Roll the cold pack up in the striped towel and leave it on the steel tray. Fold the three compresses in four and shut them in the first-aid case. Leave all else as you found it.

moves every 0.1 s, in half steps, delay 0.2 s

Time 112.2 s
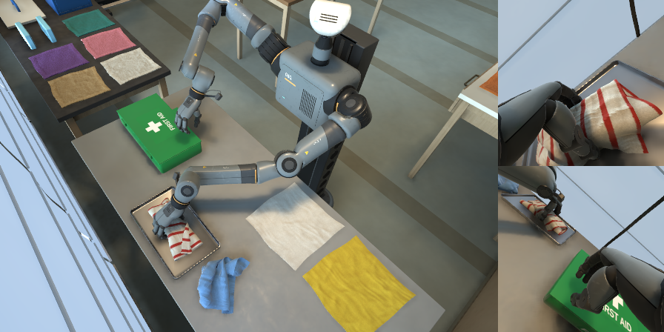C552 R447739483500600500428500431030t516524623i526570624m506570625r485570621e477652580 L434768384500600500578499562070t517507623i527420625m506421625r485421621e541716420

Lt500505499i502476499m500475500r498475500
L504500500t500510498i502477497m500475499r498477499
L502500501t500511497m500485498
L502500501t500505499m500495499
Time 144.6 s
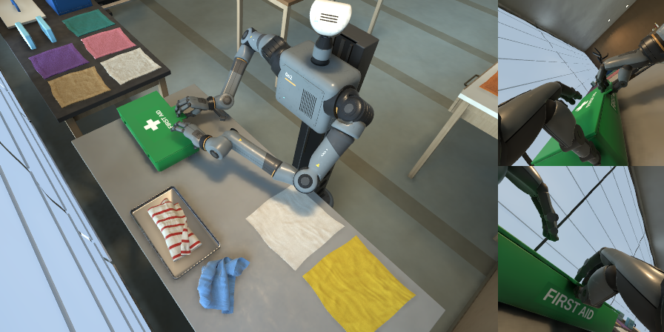C552 R429754517421557478445418484007t516537622i525559623m506561622r486559619e511711607 L440752481449578537562563453096t516512622i529394623m506393625r482393621e560735416

Lt509485504
Rt509529487
hold
hold
hold
Lt509485504
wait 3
R503494488
R501492487
R501490487 Lt510486504
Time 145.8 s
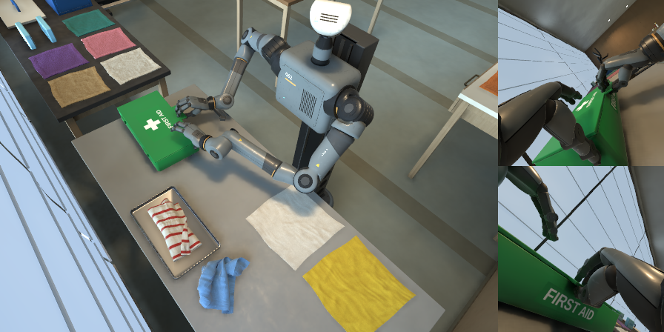C552 R429754517421557478445418484007t516537622i525559623m506561622r486558619e511711607 L440752481449578537562563453096t516512622i529394623m506393625r482393621e560735416

R503490488t505531484m500493498r500498500
R502492489
R502490489
R503490490 Lt508487503
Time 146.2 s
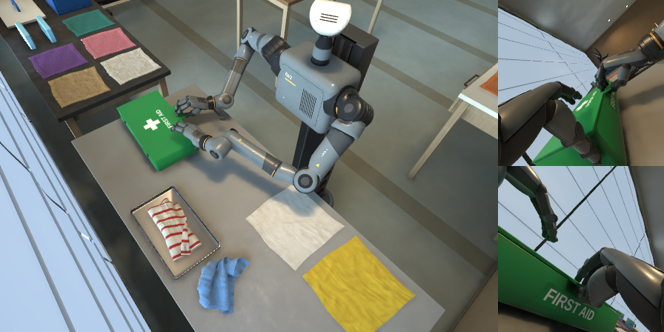C552 R429753517421557478445418484006t514538621i525559623m506561623r486559620e511711607 L440752480449578537562563453096t518512622i529394623m506393625r482393621e560735416

R503492490 L497506512
R504492489t508530485m500492497r500496499 Lt506487503
R504490489 Lt506487503
hold
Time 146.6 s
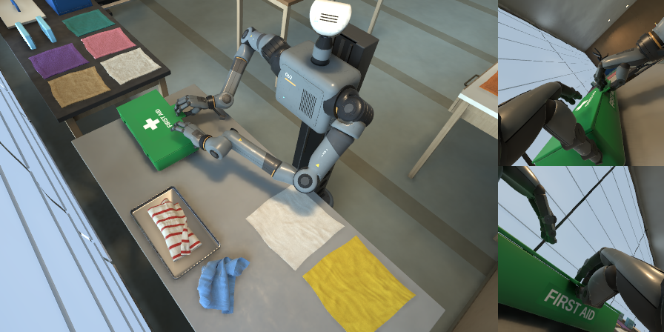C552 R429752517421557478445418484006t513538621i525559623m506562623r486559620e511710607 L440752481449578537562563453096t519512622i529394623m506393625r482393621e560735416

Lt505487503
Rt510530485r500495498
hold
Lt505487503
Lt505488503
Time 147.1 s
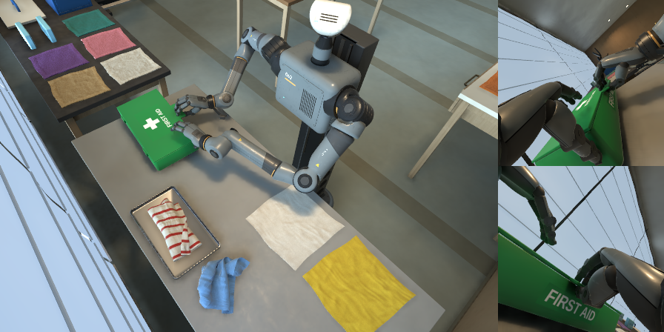C552 R429752517421557478445418484006t514538621i525558623m506561623r486559620e511710607 L440752481449578537562563453096t518512622i529394623m506393625r482393621e560735416

L497504510t505489503
R502496489500500496500 L496506511t505490503
L495508513t505491502
L495508513t506491502
L496508514
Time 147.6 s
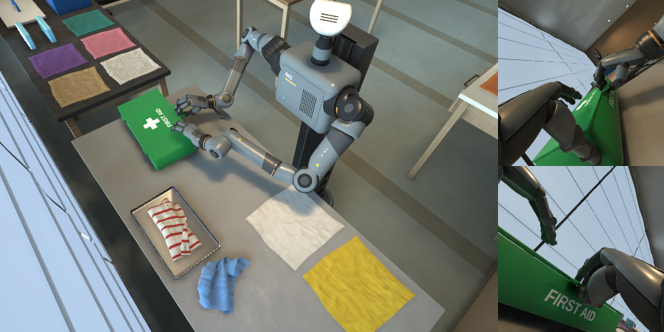C552 R429752517421557478445418484006t514538621i525558623m506561623r486559620e511710607 L440752482449578537562563453096t517514621i529394623m506393625r482393621e560735417

L496508514t506492502
Rt507531485r500497499 L496508514t506493502
L496510514t506495501
hold
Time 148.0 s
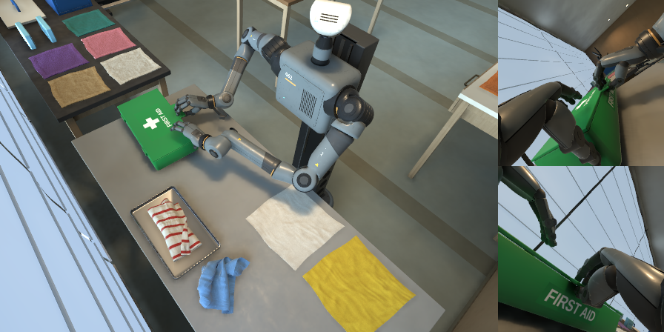C552 R429752517421557479445418484006t514538621i525558623m506561623r486559620e511710607 L439753482449578537562563453096t516513621i529394623m506393625r482393621e560735417

L497512512t507495501
L497512512
L498512511
L498512511
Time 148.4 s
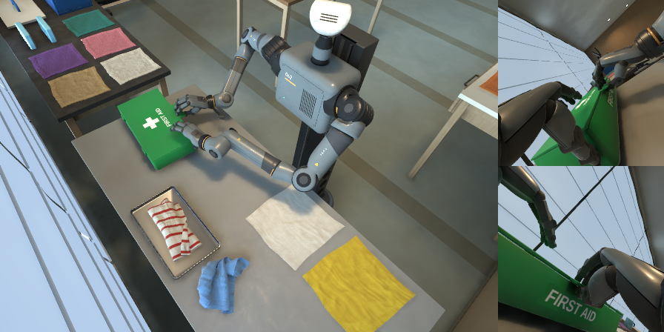C552 R429752517421557479445418484006t513538621i525558623m506561623r486559620e511710607 L439754482449578537562563453096t516514621i529394623m506393625r482393621e559736418

L498512511t508495501
hold
Lt508495502
Lt508495502
